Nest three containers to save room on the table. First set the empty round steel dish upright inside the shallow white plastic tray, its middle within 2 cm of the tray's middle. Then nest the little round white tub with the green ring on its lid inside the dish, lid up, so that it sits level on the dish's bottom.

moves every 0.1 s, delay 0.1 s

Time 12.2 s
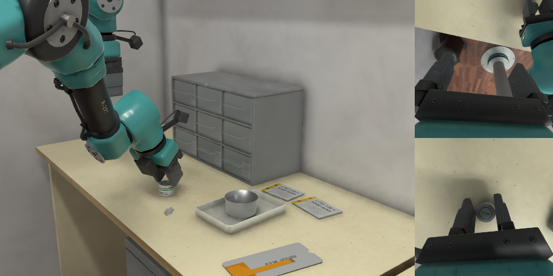C518 R476597488529584546585500447033 L437549499500600500561500421094

R503476498500503500500
R513469491500506500500
R525472482500508500500
R537482474500508500500
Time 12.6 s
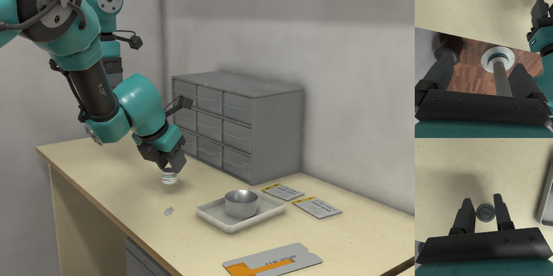C518 R482585484533584544580500440033 L437549499500600500561500421094

R543495470500507500500
R545502468499506500500
R546502467500507500500
R543502469500507500500
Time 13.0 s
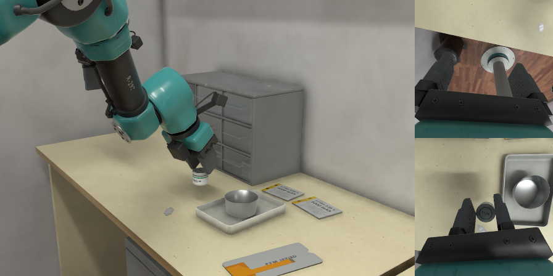C518 R501585471537584540574500432033 L437549499500600500561500421094

R540503471500506500500
R529502479500504500500
R520501486500503500500
R510500493
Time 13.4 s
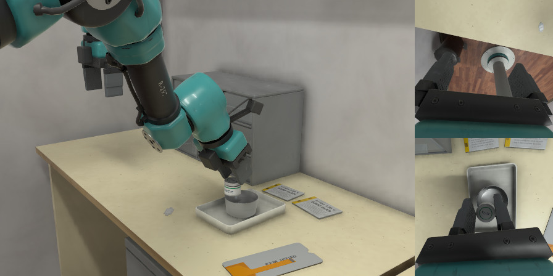C518 R514586461539584537569500427033 L437549499500600500561500421094

hold
hold
hold
R501501501
R501503501500501500500
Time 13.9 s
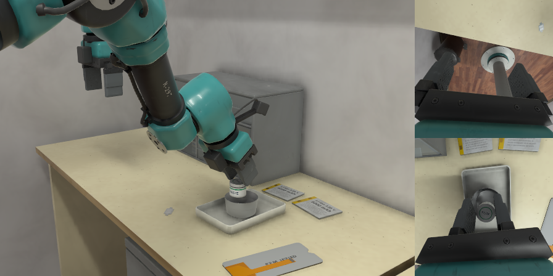C518 R515585460540584537568500427033 L437549499500600500561500421094

R502505501
R502505501
R502505501
R501504502
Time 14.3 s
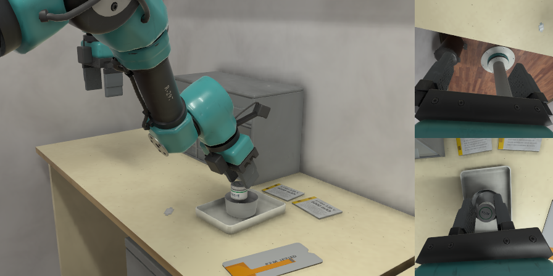C518 R516587461540584537568500426033 L437549499500600500561500421094

R502504502
R502504501
R501505501
R501505501
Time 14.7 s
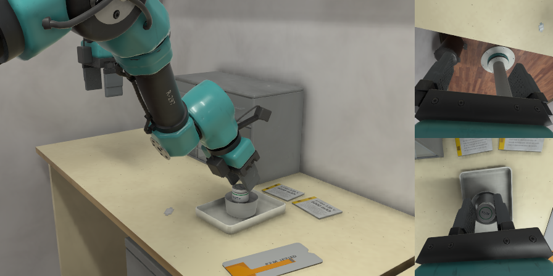C518 R517589462540584537568500426033 L437549499500600500561500421094

R501505501
R501505500
R500505500
R500505500
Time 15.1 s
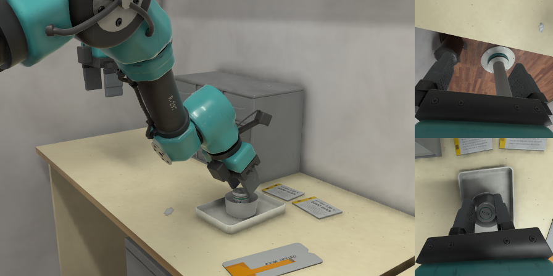C518 R517592462540584537568500426033 L437549499500600500561500421094

R500505500
R500505500
R500505500
R500506500
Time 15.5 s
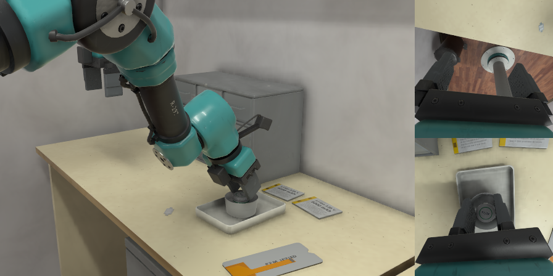C518 R517594462540584537568500426033 L437549499500600500561500421094

R500506500
R500505500
R500500500
hold
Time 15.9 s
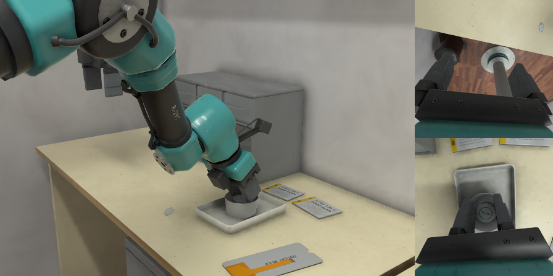C518 R517595462540584537568500426033 L437549499500600500561500421094

hold
hold
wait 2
R500500500500500500510
hold
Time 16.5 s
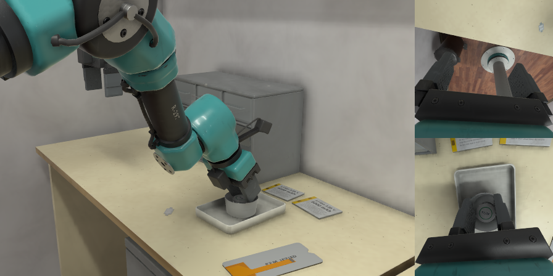C518 R517595462540584537568500426038 L437549499500600500561500421094

hold
R500496500500500500493
R500492500
R500487501
